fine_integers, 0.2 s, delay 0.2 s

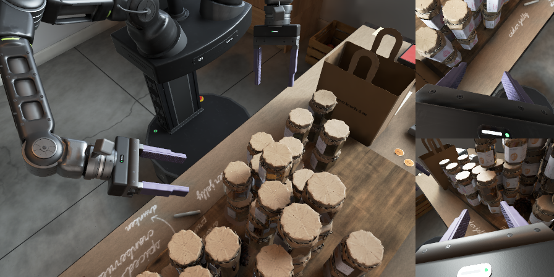R 512 -434 193, 52 69 -50, 80 -60 0, 70. L 459 -56 169, 34 -37 -86, -88 -45 -15, 80. Camera 823 -588 752, -48 37 -80, 68 72 -8
51187,-43411,19300,-21357,-10685,-12337,7024,45878,-5600,16878,24500,-15669,7630,8032

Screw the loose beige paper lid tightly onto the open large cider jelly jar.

done
